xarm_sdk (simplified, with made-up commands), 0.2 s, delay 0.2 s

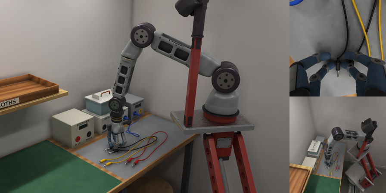R 384 471 14, 0 2 -100, -93 -38 0, 30, tips 18 -23 131, 18 23 131, -18 15 146, -18 -15 147. Base. Camera -1076 689 861, 91 -23 -35, -23 -97 5
arm.set_servo_cartesian([383.7, 470.8, 14.2, -179.7, 1.1, -67.9])
arm.set_gripper_position(200)
arm.move_thumb(18.4, -22.9, 130.6)
arm.move_index(18.4, 22.8, 130.5)
arm.move_middle(-18.4, 14.9, 146.4)
arm.move_ring(-18.4, -14.5, 146.5)
base.move(0.0, 0.0, 0.0)

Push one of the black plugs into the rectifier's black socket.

arm.set_servo_cartesian([383.2, 470.4, 3.3, -179.9, 0.5, -68.0])
arm.set_gripper_position(199)
arm.move_thumb(18.4, -22.8, 130.6)
arm.move_index(18.4, 22.4, 130.2)
arm.move_middle(-18.4, -3.1, 138.4)
arm.move_ring(-18.4, 4.4, 138.6)
base.move(0.0, -0.1, 0.0)
